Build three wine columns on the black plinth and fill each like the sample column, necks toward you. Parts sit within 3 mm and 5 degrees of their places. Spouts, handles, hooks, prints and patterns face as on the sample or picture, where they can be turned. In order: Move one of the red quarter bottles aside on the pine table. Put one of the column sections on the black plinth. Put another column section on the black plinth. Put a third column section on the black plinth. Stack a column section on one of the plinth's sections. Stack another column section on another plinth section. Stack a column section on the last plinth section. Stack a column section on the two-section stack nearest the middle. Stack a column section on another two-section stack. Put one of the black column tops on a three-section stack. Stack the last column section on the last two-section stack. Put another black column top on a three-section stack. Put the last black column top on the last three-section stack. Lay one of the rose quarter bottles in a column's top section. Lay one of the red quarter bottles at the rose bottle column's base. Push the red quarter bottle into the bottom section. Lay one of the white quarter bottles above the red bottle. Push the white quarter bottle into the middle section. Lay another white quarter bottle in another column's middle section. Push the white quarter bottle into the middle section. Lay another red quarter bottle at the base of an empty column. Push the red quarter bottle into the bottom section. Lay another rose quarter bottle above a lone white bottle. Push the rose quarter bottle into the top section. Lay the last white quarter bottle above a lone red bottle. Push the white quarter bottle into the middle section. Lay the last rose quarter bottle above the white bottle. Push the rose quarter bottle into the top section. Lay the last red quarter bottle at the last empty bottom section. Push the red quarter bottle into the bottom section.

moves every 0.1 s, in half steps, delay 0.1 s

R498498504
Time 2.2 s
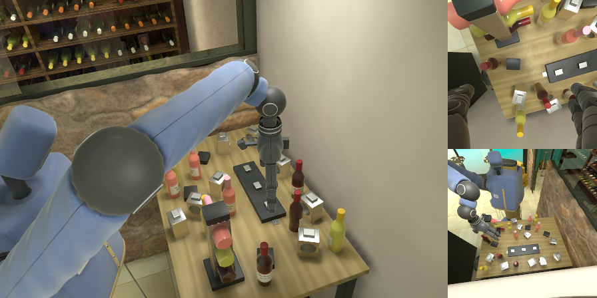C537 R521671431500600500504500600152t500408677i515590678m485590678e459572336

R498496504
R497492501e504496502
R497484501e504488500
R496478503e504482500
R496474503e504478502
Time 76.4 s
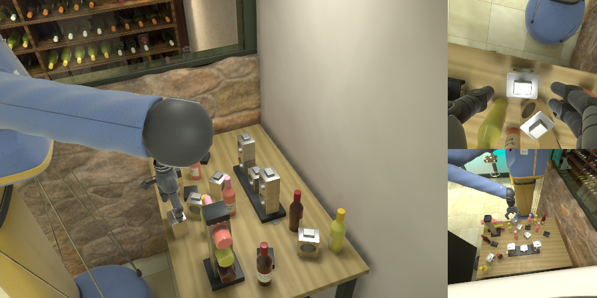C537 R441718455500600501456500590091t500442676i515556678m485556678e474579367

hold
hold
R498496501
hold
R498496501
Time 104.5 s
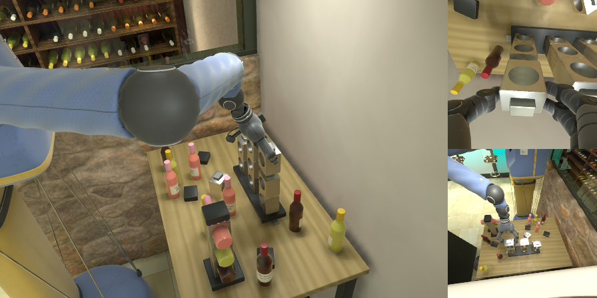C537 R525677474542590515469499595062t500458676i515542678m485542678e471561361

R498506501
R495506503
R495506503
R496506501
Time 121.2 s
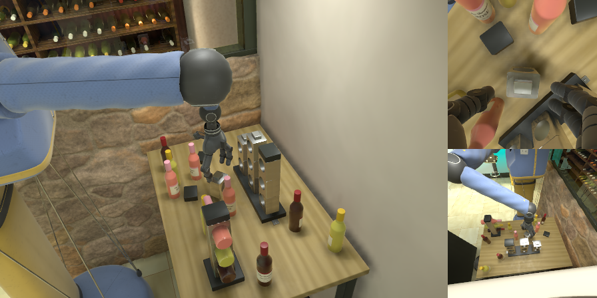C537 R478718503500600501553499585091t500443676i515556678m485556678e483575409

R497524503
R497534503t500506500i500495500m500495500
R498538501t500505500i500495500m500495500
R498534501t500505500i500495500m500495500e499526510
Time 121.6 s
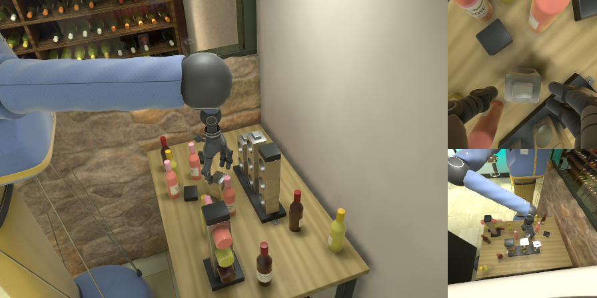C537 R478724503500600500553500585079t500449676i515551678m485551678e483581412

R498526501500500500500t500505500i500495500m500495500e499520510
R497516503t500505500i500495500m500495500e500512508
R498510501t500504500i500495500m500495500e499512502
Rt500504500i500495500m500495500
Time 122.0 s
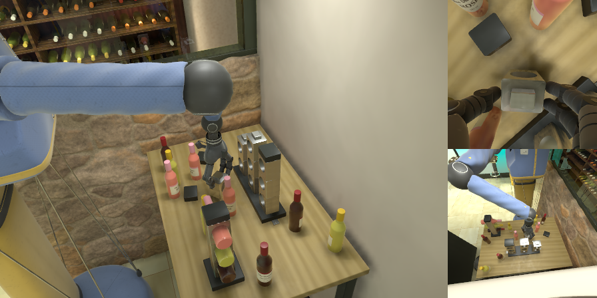C537 R478730503500600500553500585067t500455676i515545678m485545678e483583413

Rt500500501i500500501m500500501
Rt500507499i500495499m500495499
Rt500516497i500488498m500489498
Rt500522495i500483497m500484497
hold
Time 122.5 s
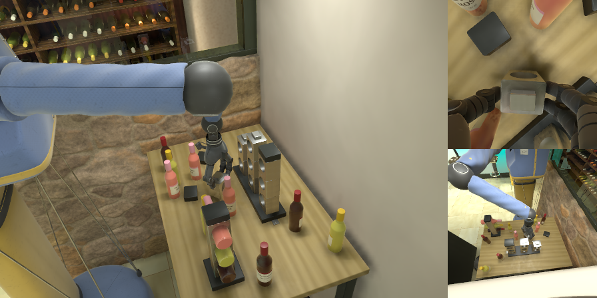C537 R478731503500600500553500585062t500458676i515543678m485543678e483583413

R496494501t500521495i500483497m500483497
R498474501500496500500
R499448504500492500500
R505424512500484500500e501448496
R510408517500476500500e501432504
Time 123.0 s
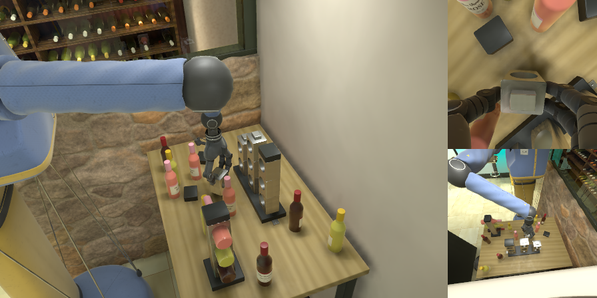C537 R479721504500600501547499588062t500458676i515543678m485542678e483577412

R516400523500474500500e499428504
R519402528502474501500e496434505
R519406530502472501500e495440505
R524400534500472500500e494436515
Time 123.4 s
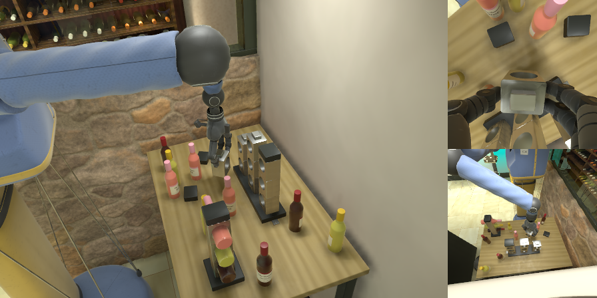C537 R483700509500600502528498596062t500458676i515543678m485542678e483561413

R524406534500472500500e492438521
R527408537500472500500e491442525
R537416539500470500500e490446528
R546428544498468499500
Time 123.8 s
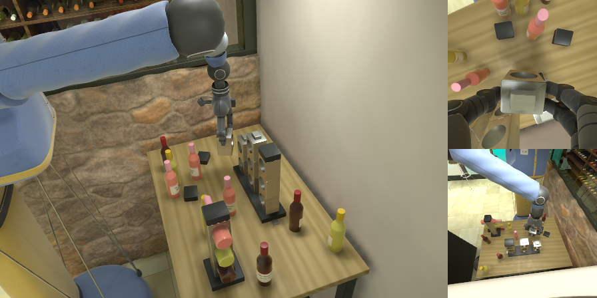C537 R490681517500600502506498600062t500458676i515543678m485542678e481547418

R560446546498468499500
R566466545499468498500
R562486540499468498500e495494557
R546502529499472498500e496500553
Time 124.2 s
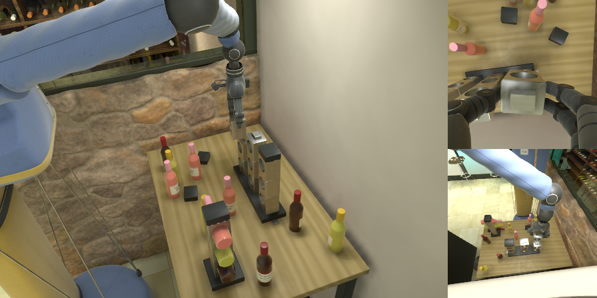C537 R504673527500600501481499598062t500458676i515543678m485542678e479541429

R524512517499478498500e499508535
R509516507501484498500e501512519
R499510502
hold
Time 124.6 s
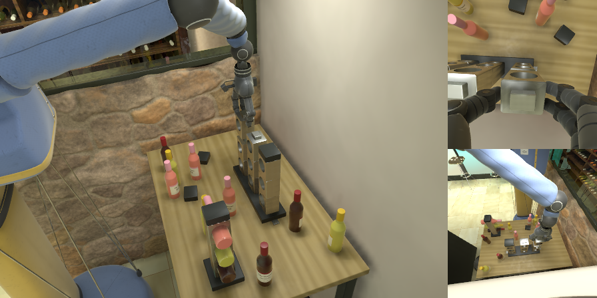C537 R508677529500600500469500595062t500458676i515543678m485542678e478542433

hold
hold
hold
hold
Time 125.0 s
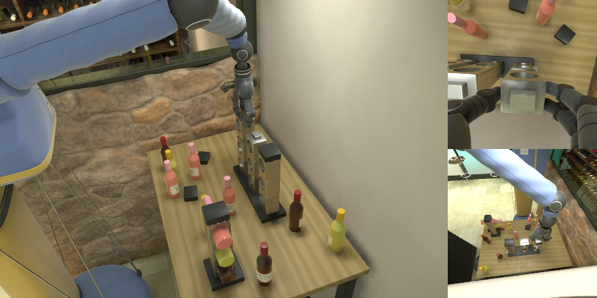C537 R508677529500600501469500595062t500458676i515543678m485542678e478542433

R498498501
R498502501498500499500
R496504501
R495506503
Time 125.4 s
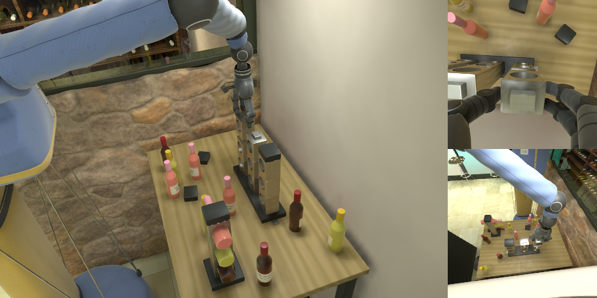C537 R508678529500600500469500595062t500458676i515543678m485542678e479543434

R497506503
R498506501
R496506501
R496506501
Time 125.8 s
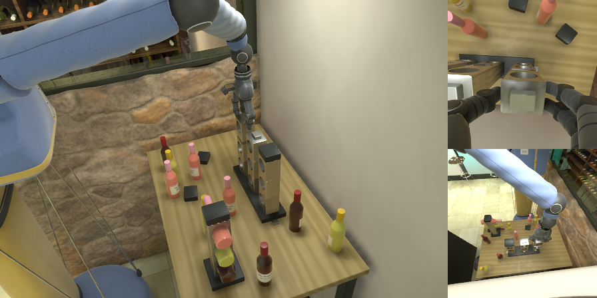C537 R508680529500600500469500595062t500458676i515543678m485542678e479544435

R498506501
R498506501
R496506501
R496506501
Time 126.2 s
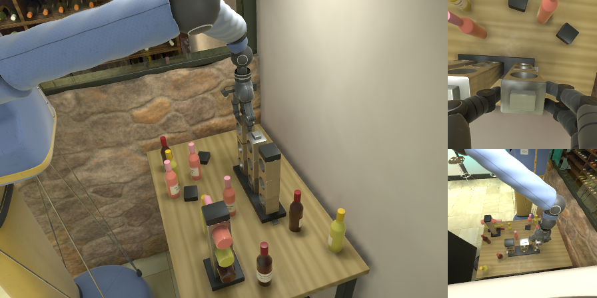C537 R508682529500600500469500595062t500458676i515543678m485542678e479546435

R498504501
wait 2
R498502501t500516497i500487498m500487498
Rt500505499i500496499m500496499
Rt500499500i500501500m500501500
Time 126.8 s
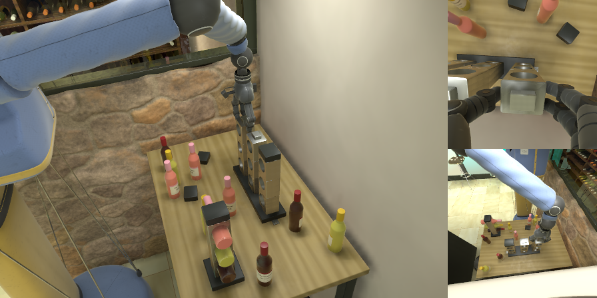C537 R508682529500600500469500595064t500457676i515543678m485543678e479546435

Rt500498500i500502500m500502500
Rt500497500i500503500m500503500
Rt500496500i500504500m500504500
Rt500494500i500505500m500505500
hold
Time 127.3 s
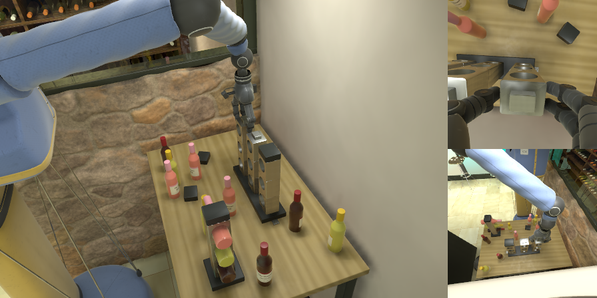C537 R508683529500600500469500595071t500453676i515547678m485547678e479547435

R496496501
R496496501
R496496501
hold
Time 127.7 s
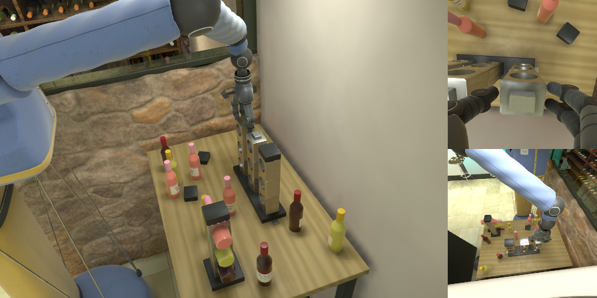C537 R507683529500600500469500595078t500449676i515549678m485549678e479546435

hold
R498476501t500499500i500501500
R495452503498498499500
R491442504498488499500e491464504
R482446505498478499500e488458507
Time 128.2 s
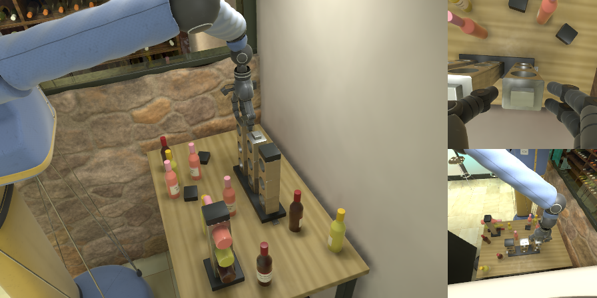C537 R507677529501600499467501595078t500449676i515550678m485549678e478541434

R466452511498472499500
R447466519496470499500m500501501
R427488525494472498500
R414510534493472496500
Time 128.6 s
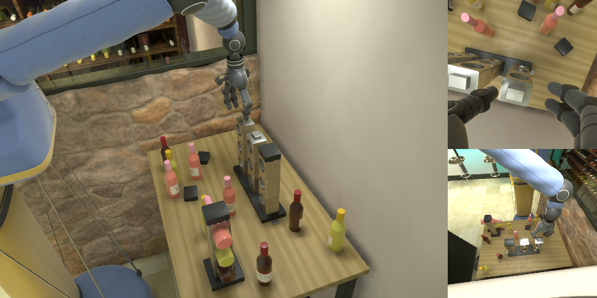C537 R499668532502600498448503586079t500449676i515550678m485550678e475533438

R412534542492470498500e490508566
R419554546494470498500e490520572
R433570546496472501500e495542569
R445582543498472501500e497552563
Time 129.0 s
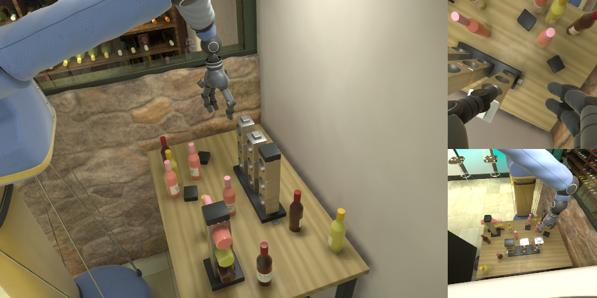C537 R481678540505600494431508572079t500449676i515550678m485550678e473537453

R451588540501472502500e499560558
R454588539503470503500e498564551
R454590539503470503500e497566549
R452590537505472504500e496568545
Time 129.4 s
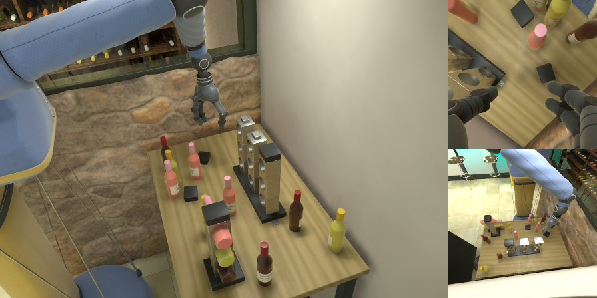C537 R471698549504600495416506555079t500449676i515550678m485550678e472550466

R452588532505474504500e495568540
R453590528505474504500e494570538
R460594524505474504500e493570533
R466592518506474502500e500586515
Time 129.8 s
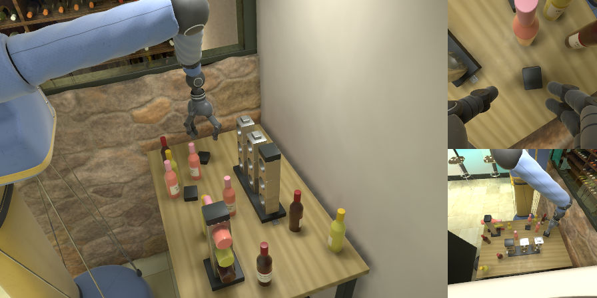C537 R461718556502600498407502536079t500449676i515550678m485550678e470564475

R476576510504480501500e507592498
R487554503502486501500
R496530501
hold
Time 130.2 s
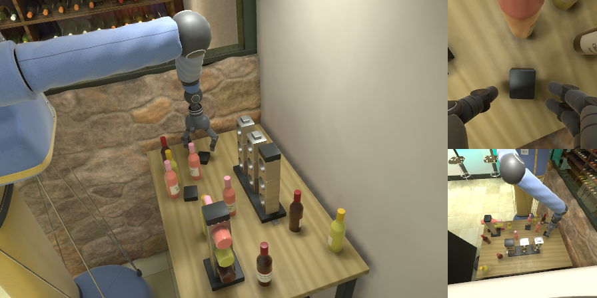C537 R457734558500600500403500523079t500449676i515550678m485550678e471577475

hold
hold
hold
hold
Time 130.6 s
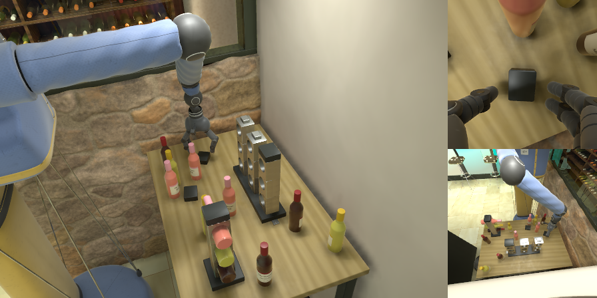C537 R457734558501600500403501523079t500449676i515550678m485550678e471577475

hold
R499500502
hold
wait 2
R498508499t500505501i500495501m500495500
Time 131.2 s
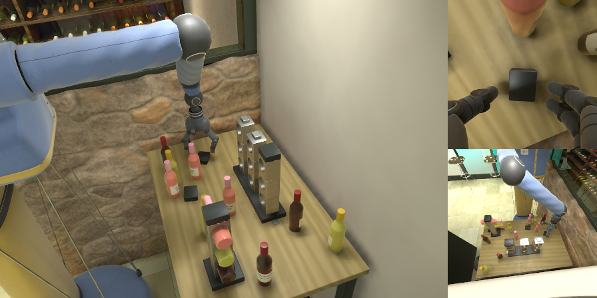C537 R457734558501600500403501523079t500449676i515550678m485550678e471577475

R499520498502498501500
R498530499t500505500i500495500m500495499
R498532499t500505500i500495500m500495500e500542494
R496530499t500505500i500495500m500495500e501548490
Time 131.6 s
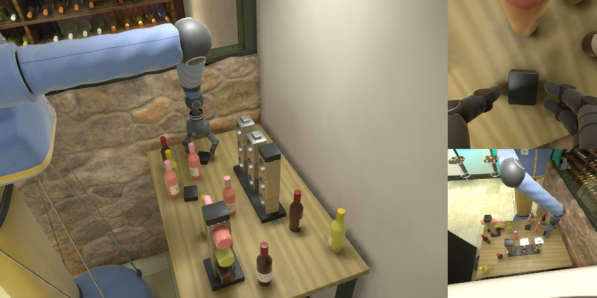C537 R457739558500600501403500523069t500454677i515545678m485545678e471583475

R498524501t500505500i500495500m500495500e501546490
R496516501t500505500i500495500m500495500e501538488
R498506499t500505500i500495500m500495500e501528488
Rt500505500i500495500m500495500e501520496
